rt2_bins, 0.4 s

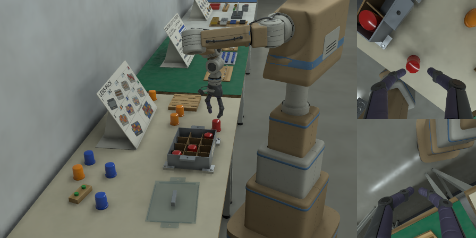R 250 -322 96, 0 1 -100, 21 98 1, 8, tips 0 -13 146, 0 12 146. L 291 249 87, 0 1 -100, 94 -34 0, 46, tips 0 32 146, 0 -31 147. Base. Camera -597 1677 933, 54 -70 -46, -80 -59 -4

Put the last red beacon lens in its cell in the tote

0 128 128 128 128 128 128 238 128 128 128 128 128 128 121 128 121 128 128 128 158 128 128 128 128 128 128 128 128 128
